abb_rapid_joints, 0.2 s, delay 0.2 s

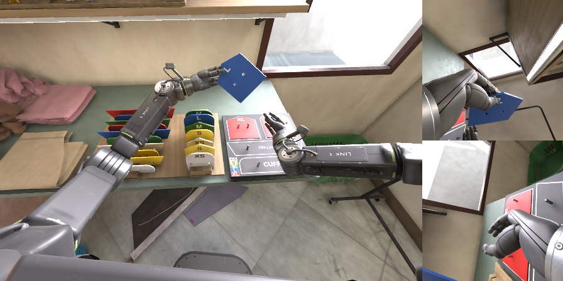R joints 85 49 -122 114 -22 -65 -120, 593 -170 171, 80 58 15, 57 -65 -51, 24, tips 12 21 104, 17 57 106, 4 58 105, -11 58 102, -23 60 91. L joints 50 18 -35 66 -54 40 -144, 656 7 300, -16 -91 38, -93 27 26, 0, tips 12 -34 104, 21 -43 106, 5 -45 105, -8 -36 47, -18 -35 43. Torso joints 718. Base. Head 4 51. Camera 130 5 582, 63 5 -78, 8 -100 0
T_ROB_R: MoveAbsJ [85.2,49.2,-122.3,114.1,-22.1,-64.6,-120.4], vmax, fine, tool0;
T_ROB_R: g_MoveTo 24.3;
T_ROB_R: Set_thumb [12.1,20.8,104.1];
T_ROB_R: Set_index [17.3,57.3,105.5];
T_ROB_R: Set_middle [3.5,58.0,105.3];
T_ROB_R: Set_ring [-10.9,58.3,102.1];
T_ROB_R: Set_little [-22.8,60.0,91.4];
T_ROB_L: MoveAbsJ [50.3,17.6,-35.3,66.4,-54.1,40.4,-143.5], vmax, fine, tool0;
T_ROB_L: g_MoveTo 0.0;
T_ROB_L: Set_thumb [12.0,-33.8,104.2];
T_ROB_L: Set_index [20.8,-43.2,105.8];
T_ROB_L: Set_middle [4.6,-44.8,104.9];
T_ROB_L: Set_ring [-8.2,-35.5,46.7];
T_ROB_L: Set_little [-18.4,-35.2,42.5];
Set_torso [717.5];
Set_base [0.0,0.0,0.0];
Set_head [4.4,51.0];

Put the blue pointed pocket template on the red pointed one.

T_ROB_R: MoveAbsJ [82.3,49.3,-123.1,108.0,-48.7,-62.1,-113.1], vmax, fine, tool0;
T_ROB_R: g_MoveTo 24.4;
T_ROB_R: Set_thumb [12.2,20.9,104.6];
T_ROB_R: Set_index [17.2,57.4,105.5];
T_ROB_R: Set_little [-22.8,60.2,91.4];
T_ROB_L: Set_thumb [18.5,-70.9,81.2];
T_ROB_L: Set_index [13.9,-23.3,95.3];
T_ROB_L: Set_middle [4.1,-28.4,95.4];
T_ROB_L: Set_ring [-8.3,-35.2,46.9];
T_ROB_L: Set_little [-18.2,-35.2,42.5];
Set_base [0.0,-0.1,0.0];
Set_head [4.5,51.0];
